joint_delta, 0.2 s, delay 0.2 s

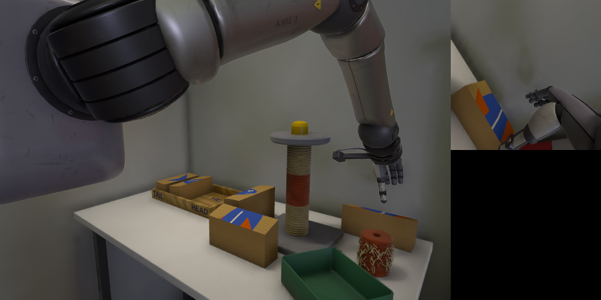R joints 116 19 4 74 -10 5 -18, 670 -269 874, 20 -13 -97, 98 9 19, 81, tips 13 -11 103, 18 89 104, 3 89 106, -11 89 102. Torso joints 759. Base. Camera -70 -408 1090, 74 65 -17, 66 -75 -1

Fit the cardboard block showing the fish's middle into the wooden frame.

R458407437477604534566500t500500501i500500500m500500500r500500500
